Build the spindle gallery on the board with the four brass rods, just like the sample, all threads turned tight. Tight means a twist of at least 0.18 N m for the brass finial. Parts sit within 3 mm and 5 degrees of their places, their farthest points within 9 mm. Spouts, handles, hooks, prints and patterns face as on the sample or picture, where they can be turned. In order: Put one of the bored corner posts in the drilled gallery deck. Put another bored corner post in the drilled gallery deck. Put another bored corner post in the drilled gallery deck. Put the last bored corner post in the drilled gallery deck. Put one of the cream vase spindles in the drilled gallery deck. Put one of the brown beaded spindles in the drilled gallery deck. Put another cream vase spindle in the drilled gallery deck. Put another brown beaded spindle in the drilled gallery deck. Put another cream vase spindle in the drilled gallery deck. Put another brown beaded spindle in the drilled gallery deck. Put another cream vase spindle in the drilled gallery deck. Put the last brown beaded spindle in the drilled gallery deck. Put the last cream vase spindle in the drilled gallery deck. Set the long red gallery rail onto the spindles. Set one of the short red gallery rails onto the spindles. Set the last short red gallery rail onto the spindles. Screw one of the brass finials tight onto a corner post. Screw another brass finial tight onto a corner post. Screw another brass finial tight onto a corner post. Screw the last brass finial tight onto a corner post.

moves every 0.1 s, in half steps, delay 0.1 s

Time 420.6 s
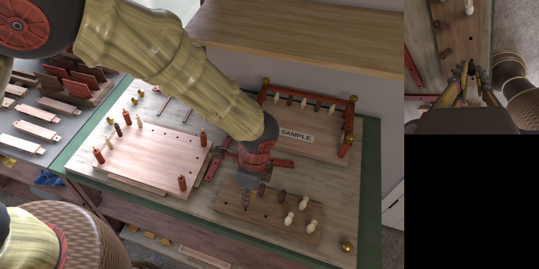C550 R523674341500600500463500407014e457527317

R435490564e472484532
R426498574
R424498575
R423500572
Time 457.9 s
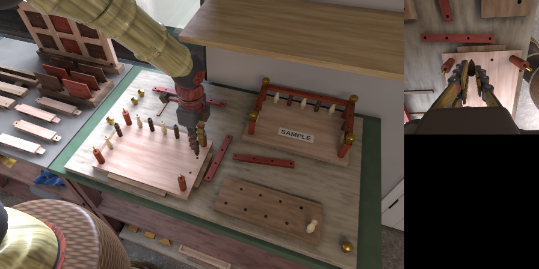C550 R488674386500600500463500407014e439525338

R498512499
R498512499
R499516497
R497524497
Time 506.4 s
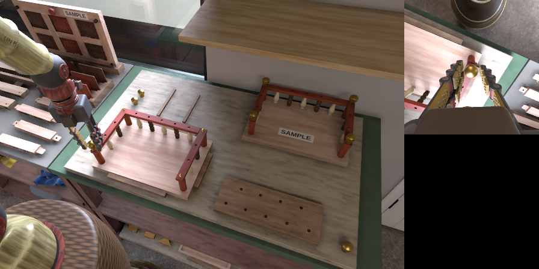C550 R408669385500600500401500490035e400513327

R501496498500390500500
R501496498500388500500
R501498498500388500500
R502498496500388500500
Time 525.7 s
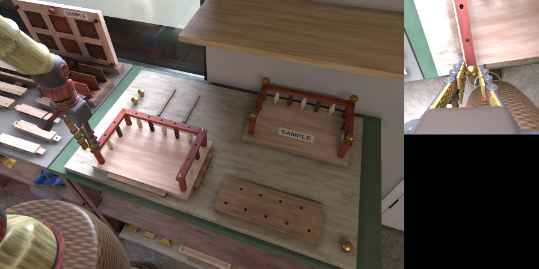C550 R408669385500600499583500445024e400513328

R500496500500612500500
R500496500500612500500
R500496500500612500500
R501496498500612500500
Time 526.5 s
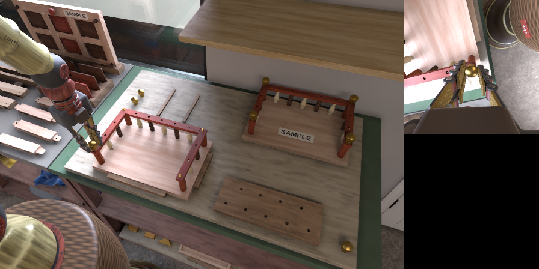C550 R408669385500600500445500417024e400513328

R501496498500612500500
R501496498500604500500
R501496498500566500500
hold
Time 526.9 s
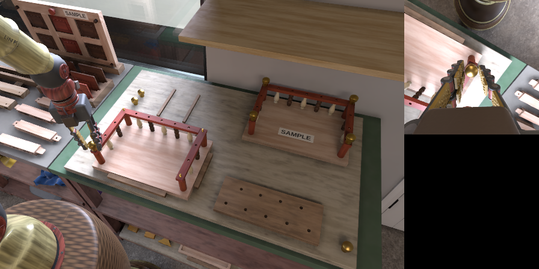C550 R408669385500600500401500490034e400513328

hold
hold
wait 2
R503498499500456500500
R503498499500412500500
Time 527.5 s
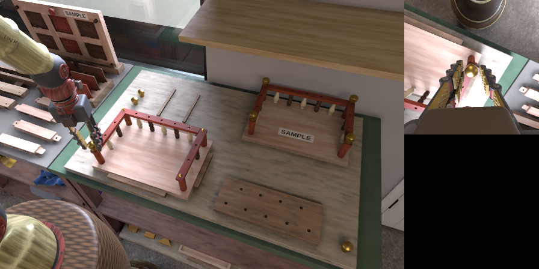C550 R408669385500600500400500494035e400513328

R502498496500394500500
R502498496500392500500
R501496498500390500500
R501496498500392500500
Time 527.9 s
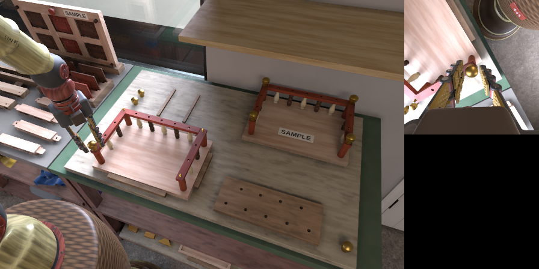C550 R408669385500600500422500437034e400513328

R501496498500392500500
R502498496500392500500
R503498499500392500500
R503498499500392500500
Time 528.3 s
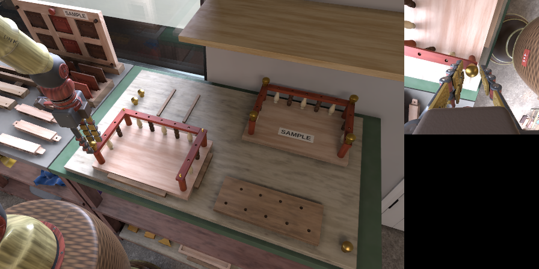C550 R408669385500600500502500400034e400513328

R501496498500392500500
R502496496500392500500
R502498496500392500500
R501498498500392500500
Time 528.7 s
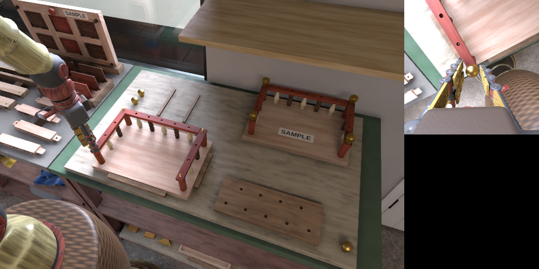C550 R408669385500600500574500433034e400512327

R501498498500392500500
R503496499500392500500
R503498499500392500500
R501498498500392500500
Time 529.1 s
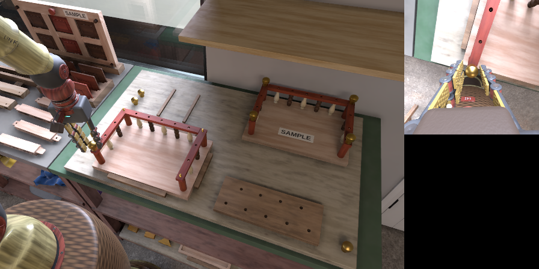C550 R408669385500600500600500497034e400513328

R501498498500392500500
R501496498500392500500
R501496498500392500500
R502498496500392500500
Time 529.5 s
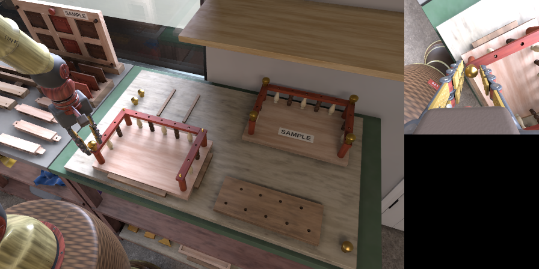C550 R408669385500600500564500577034e400513328

R502498496502392501500
R501498498502392501500
R503496499501392498500
R503496499501398498479
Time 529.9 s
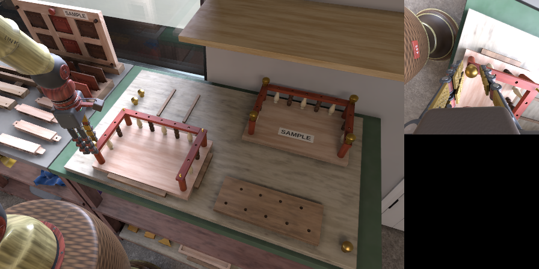C550 R408669385499600500489500599034e400513328

R501496498500434500500
R501498498500474500500
hold
hold
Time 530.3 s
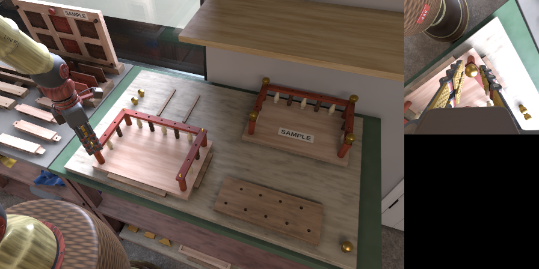C550 R408669385500600500442500582033e400513328

hold
hold
hold
hold
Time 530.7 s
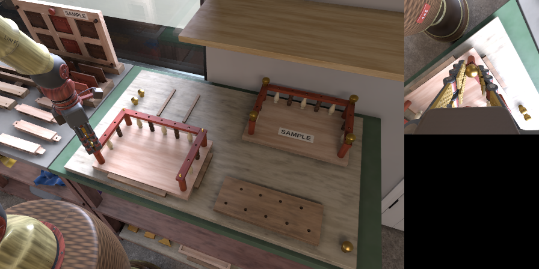C550 R408669385500600500442500582025e400513328

R501496498502544501500
R501496498502586501500
R501496498502602501500
R501496498502604501500
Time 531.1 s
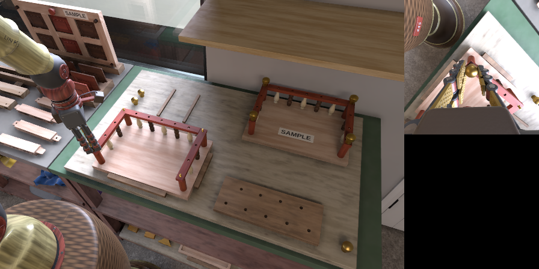C550 R408669385500600500470500595024e400513328

R501496498502604501500
R501496498502604501500
R501496498502604501500
R501496498502604501500
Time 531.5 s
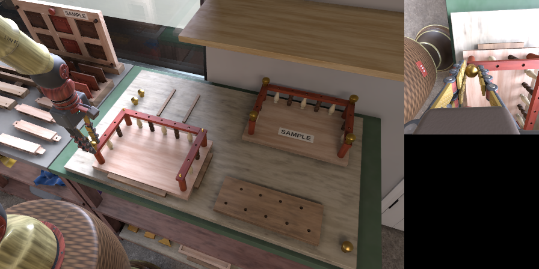C550 R408669385500600500536500593024e400513328

R501496498502604501500
R501496498502606501500
R501496498502606501500
R501496498502604501500
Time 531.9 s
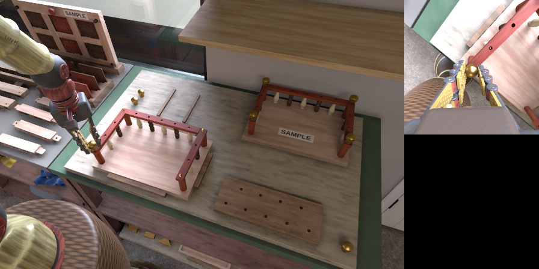C550 R408669385500600499595500531024e400513328

R501496498502604501500
R500496500502604501500
R500496500502604501500
R500496500502604501500
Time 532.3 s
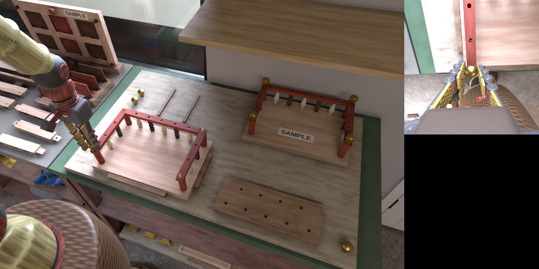C550 R408669385500600499590500456024e400513328

R500496500502604501500
R501496498502604501500
R501496498500604500500
R501496498500604500500
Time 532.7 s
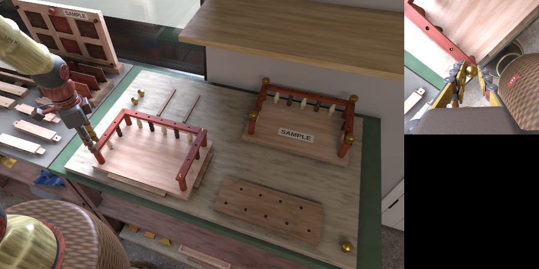C550 R408669385500600499533500406024e400513328

R501496498502604501500
R501496498500606500500
R501496498500606500500
R501496498500598500500
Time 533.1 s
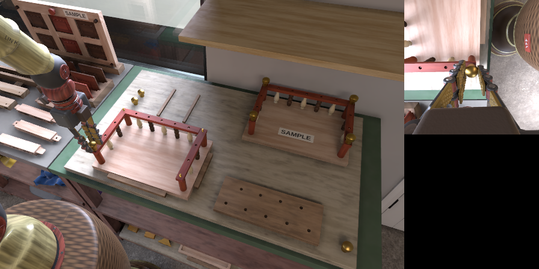C550 R408669385500600500457500410024e400513328

R501496498500564500500
hold
hold
R503496499502506501500
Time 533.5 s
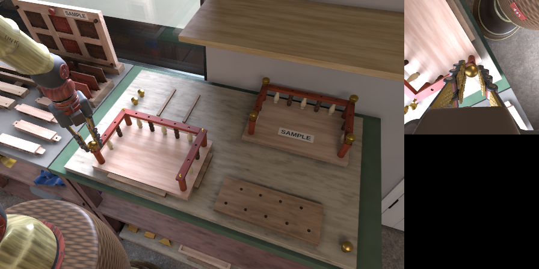C550 R408669385500600499423500437025e400513328

hold
hold
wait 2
R503494499500504500517
hold
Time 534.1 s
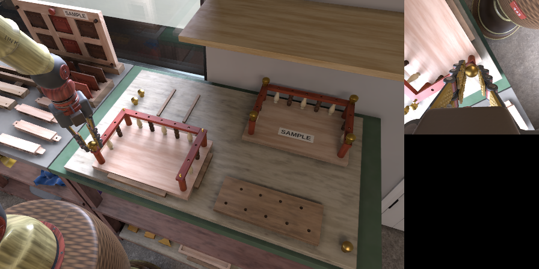C550 R408669385500600500422500437024e400513328

hold
hold
R502496496
R500498496500502500500
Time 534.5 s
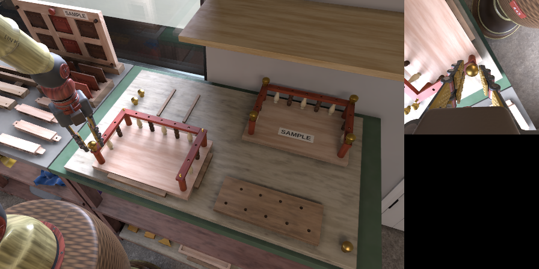C550 R408669386500600500421500438035e400512328

hold
hold
hold
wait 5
R503486499
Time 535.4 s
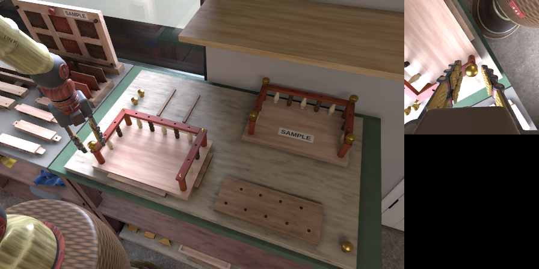C550 R408669385500600500421500439042e400512328

R503466499
R504452506500494500500
R506448518500484500500
R509462532500476500500
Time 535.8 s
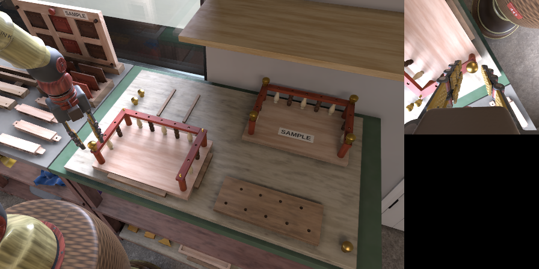C550 R408663386500600500422500438042e400510323

R512480544500468500500
R513498547500464500500
R513504548500464500500
R513506548500464500500
